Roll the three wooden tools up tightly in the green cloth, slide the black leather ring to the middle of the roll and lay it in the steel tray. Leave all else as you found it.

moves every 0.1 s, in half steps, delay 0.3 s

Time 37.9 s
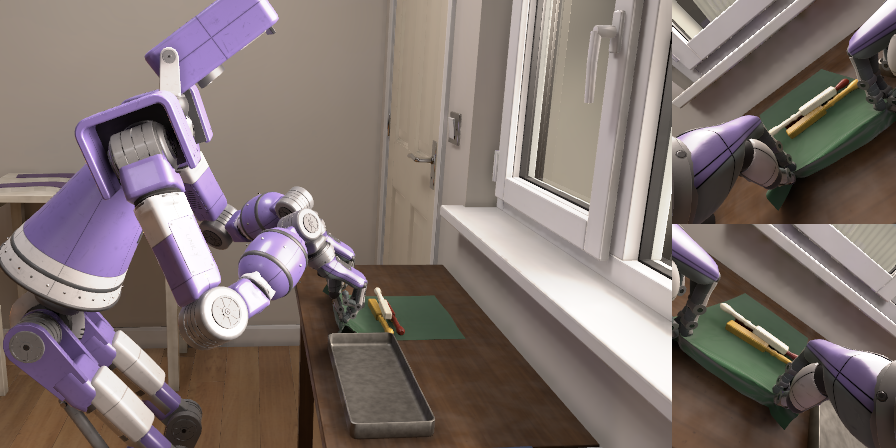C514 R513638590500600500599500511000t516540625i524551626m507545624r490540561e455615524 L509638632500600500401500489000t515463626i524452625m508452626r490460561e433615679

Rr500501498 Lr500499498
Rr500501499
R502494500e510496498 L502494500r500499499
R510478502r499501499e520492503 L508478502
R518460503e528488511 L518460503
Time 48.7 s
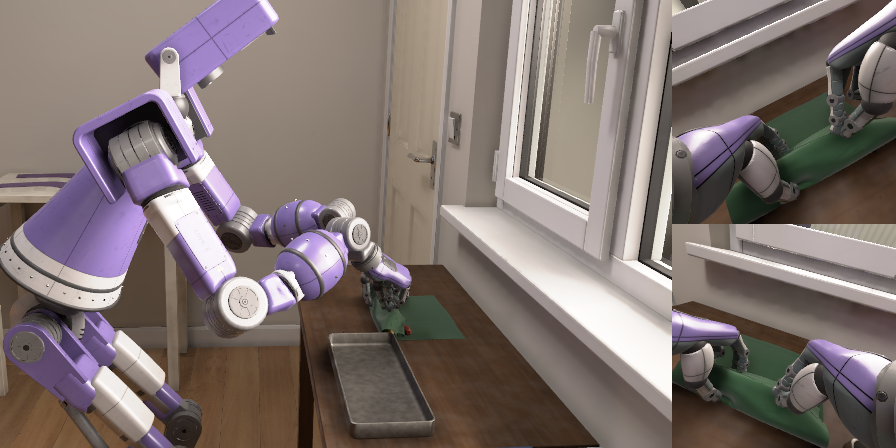C514 R536635601496594534599500511000t514540624i524548625m506550625r490542560e464612529 L534642625502598479400500492038t515479625i524425626m506428626r490460566e445614669

Rr500501497 Lt501482496i499509499m500509497
Ri497493497 Lr500500497
Rr500501498 L498500500r500500497
Rr500501498 Lm499509497
Lr500500497
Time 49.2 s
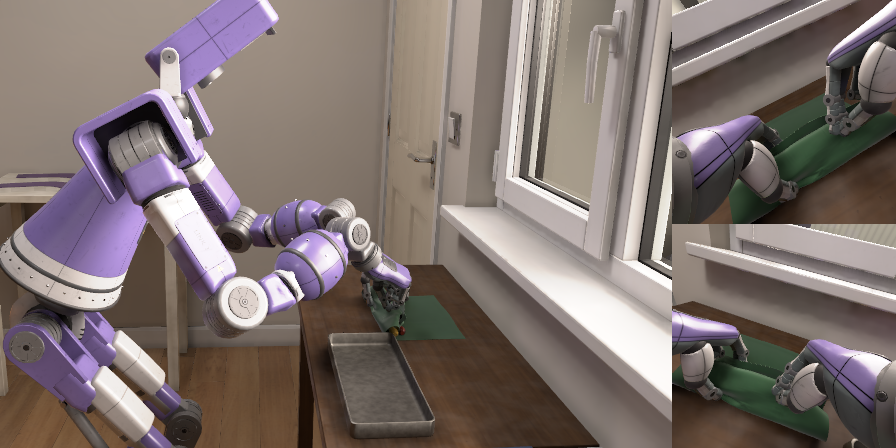C514 R536635601496594534599500511000t515544623i524548625m505548625r490542558e464612529 L534642625502598479400500492034t515477625i523428625m507429626r490460563e445614669

Ri497492497 Lr500499497
hold
L498504500r500499497
Lr500499498
hold
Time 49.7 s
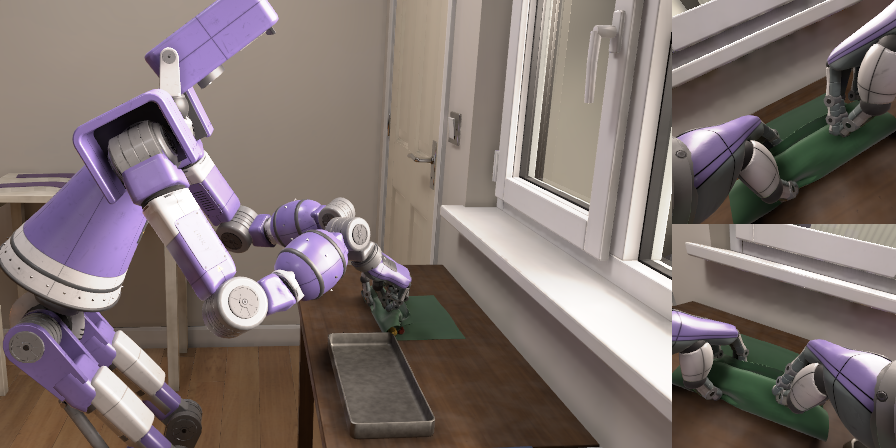C514 R536635601496594534599500511000t515544623i524549625m505548625r490543556e464612529 L534642625502598479400500492034t515477625i523428626m506429626r490459559e445614669

L498504500r500499499
Lr500499499
hold
hold
L498504500
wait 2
L498504498
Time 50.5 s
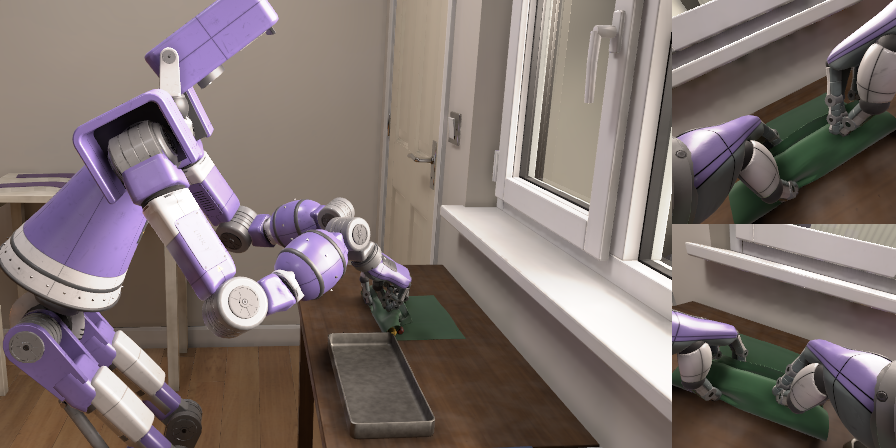C514 R536635601496594534599500511000t515544623i523549625m505548625r490543556e464612529 L534642625502598479400500492034t515477625i523428626m506429626r490457556e445614670

hold
hold
hold
hold
hold
hold
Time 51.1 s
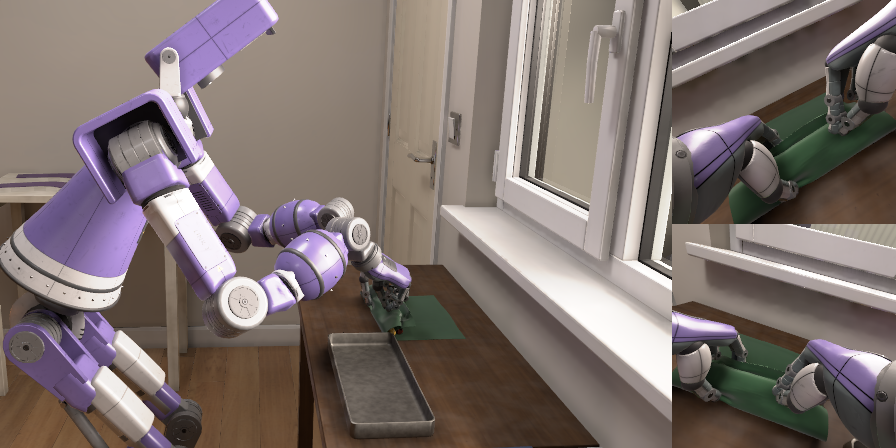C514 R536635601496594534599500511000t515544623i523549625m505548625r490543556e464612529 L533642625502598479400500492034t515477625i523428626m506429626r490457556e445614670

hold
Rt502514495
Rt502507497i499498499m500499498r500499502 Lt501488497i500505499m500506498r500500502
Rt501492501i502511501m501513501r500498506 Lt500498499i500500499m500500499r500501505
Rt500480501i501516500m501520501r500498506 Lt500505500i500496500m500495500r500504507
Rt500479501i502518500m501517501r500499506 Lt500507500i500495500m500494500r500503507
Ri499515500m501515500r500499505 L500500500t500507500r500501506
Rt500494500m501509500 Lt500504500
Rm500505500 Lt500501500
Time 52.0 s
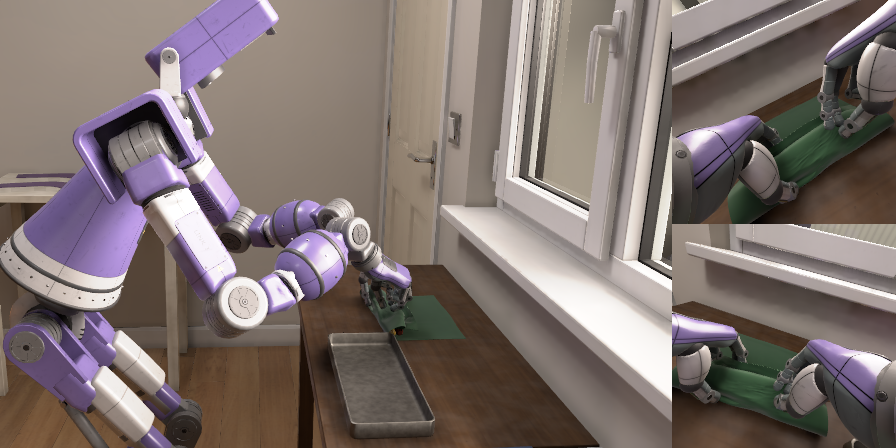C514 R536635601496594534599500511020t515528624i525563625m506565625r490541562e464612529 L533643625502598479400500492041t515481624i523424625m506425625r490461563e445614669

Rr500500501
Lt500499500
hold
R500498500 L500498500
R500496500
